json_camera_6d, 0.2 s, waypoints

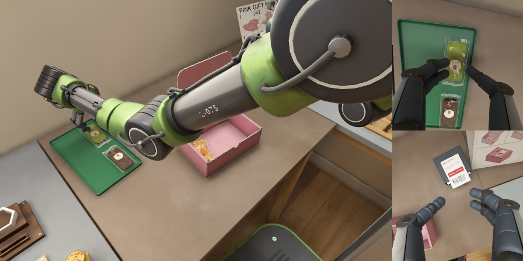R 236 -288 914, -20 36 91, 89 -33 32, 42, tips 0 -30 145, 12 29 146, -12 29 146. L -351 -28 892, -16 58 80, 67 -53 52, 27, tips 0 23 145, 12 -22 147, -12 -21 146. Base. Camera 692, 1 -70 -72
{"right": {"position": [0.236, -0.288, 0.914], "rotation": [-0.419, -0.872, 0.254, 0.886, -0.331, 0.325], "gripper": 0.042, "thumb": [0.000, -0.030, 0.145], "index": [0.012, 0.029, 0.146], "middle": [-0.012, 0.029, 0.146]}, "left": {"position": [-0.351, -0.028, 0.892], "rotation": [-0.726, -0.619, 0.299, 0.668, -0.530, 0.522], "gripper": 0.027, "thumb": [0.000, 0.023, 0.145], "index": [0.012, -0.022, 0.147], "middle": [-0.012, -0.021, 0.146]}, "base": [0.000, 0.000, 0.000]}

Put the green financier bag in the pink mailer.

{"right": {"position": [0.235, -0.288, 0.914], "rotation": [-0.419, -0.872, 0.254, 0.886, -0.331, 0.324], "gripper": 0.043, "thumb": [0.000, -0.030, 0.145], "index": [0.012, 0.029, 0.147], "middle": [-0.012, 0.029, 0.146]}, "left": {"position": [-0.355, -0.002, 0.916], "rotation": [-0.726, -0.619, 0.298, 0.667, -0.530, 0.523], "gripper": 0.019, "thumb": [0.000, 0.017, 0.143], "index": [0.012, -0.016, 0.145], "middle": [-0.012, -0.015, 0.144]}, "base": [0.000, 0.000, 0.000]}
